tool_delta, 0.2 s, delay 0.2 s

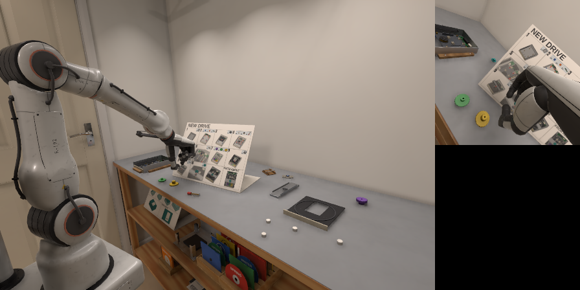R -199 339 1007, 4 99 11, 41 -12 91, 8, tips 24 45 155, 25 88 157, 8 61 105, -14 57 94, -30 56 84. Base. Camera 419, -2 23 97, 100 7 0

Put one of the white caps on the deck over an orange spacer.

R458481498499500494499t500500500i500500500m501500500r500500500l500500500 B500500500
